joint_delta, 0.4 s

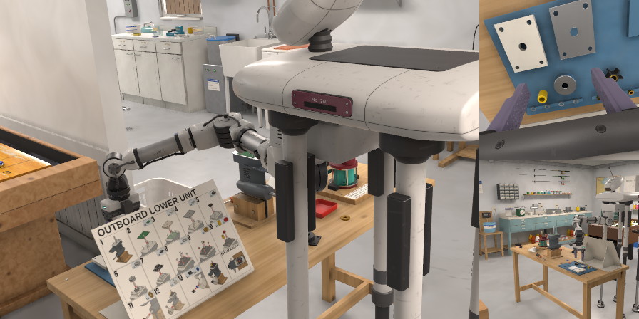R joints 18 96 -105 78 -81 77 55, 805 208 111, 0 0 -100, 6 -100 0, 80. Torso joints 661. Base. Camera -610 892 858, 73 -60 -33, -65 -75 -7

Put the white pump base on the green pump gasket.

R404440475391478472500500 B500500500
